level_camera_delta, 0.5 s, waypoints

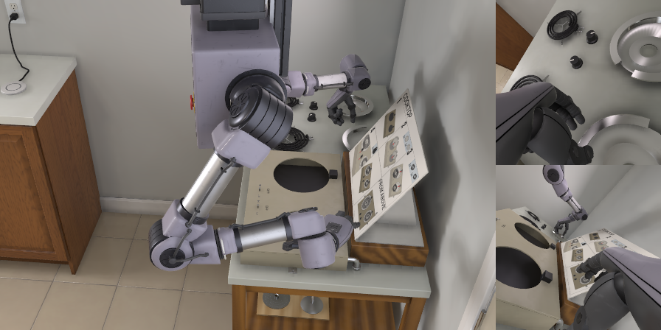R 229 1057 1050, 23 90 36, 34 -42 84, 96, tips 15 -12 123, 26 105 124, 5 106 125, -16 106 122, -40 102 103. L 368 1128 1733, 38 89 -26, 74 -46 -49, 33, tips 15 -23 124, 23 -71 125, 5 -71 125, -11 -40 66, -27 -38 59. Base. Camera 1219, 1 61 79, 100 -1 0

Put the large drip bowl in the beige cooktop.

R500500500500500500500t500500500i500500500m500500500r500500500l500500500 L501512502498483497501t500500500i500500501m500500500r500500500l500500500 B500500500
